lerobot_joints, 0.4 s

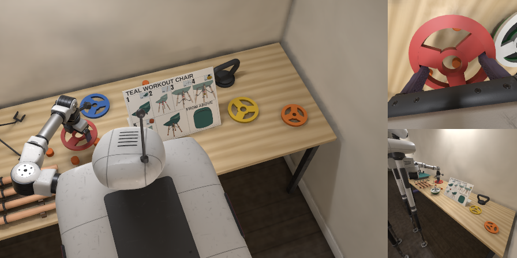R joints -72 100 99 108 84 78 14, 697 161 861, 1 1 -100, -74 -67 -1, 102. Torso joints 618. Base. Camera -346 34 2395, 50 -20 -84, -33 -94 2
{"j1.pos": -72.1, "j2.pos": 99.8, "j3.pos": 99.2, "j4.pos": 107.8, "j5.pos": 84.1, "j6.pos": 78.1, "j7.pos": 13.7, "grip.pos": 92, "t1.pos": 618.1, "forward.pos": 0.0, "left.pos": 0.0, "turn_left.pos": 0.0}

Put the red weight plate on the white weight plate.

{"j1.pos": -77.6, "j2.pos": 103.0, "j3.pos": 94.3, "j4.pos": 125.3, "j5.pos": 82.0, "j6.pos": 78.7, "j7.pos": 2.4, "grip.pos": 100, "t1.pos": 617.4, "forward.pos": 0.0, "left.pos": -0.1, "turn_left.pos": 0.0}
